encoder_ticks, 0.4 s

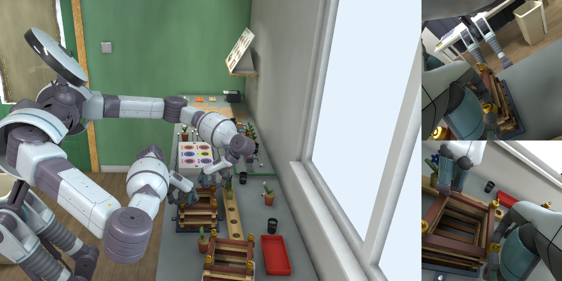R joints 100 42 -89 135 38 -102 103, 567 -72 118, 0 0 -100, 97 -25 0, 7, tips 24 38 132, 27 77 135, 9 56 78. L joints 108 24 -88 76 115 -106 -119, 695 58 118, -1 0 -100, 100 9 -1, 8, tips 25 -37 133, 27 -76 135, 9 -56 78. Torso joints 442. Base. Camera 602 -1278 976, 5 91 -42, 100 -4 3
3188,2528,1040,3586,2482,890,3219,7,24,38,132,27,77,135,9,56,78,3274,2323,1046,2918,3351,844,696,8,25,-37,133,27,-76,135,9,-56,78,442,0,0,2048

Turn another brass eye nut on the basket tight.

3216,2627,1014,3590,2503,1184,2886,10,24,36,132,27,79,135,9,55,79,3251,2401,1076,2974,3386,1028,985,11,25,-35,133,26,-78,135,9,-55,79,443,0,0,2048
